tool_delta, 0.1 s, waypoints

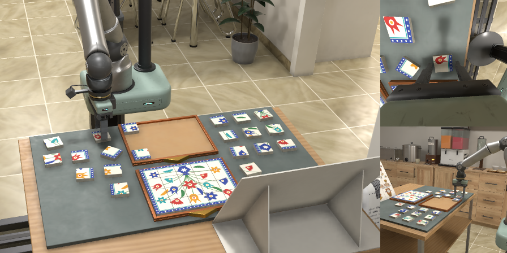R -229 1027 1570, 0 100 0, -37 -1 93, 58. Base. Camera 1069, 2 54 84, 100 -5 0

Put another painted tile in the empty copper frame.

R500499508501500501500
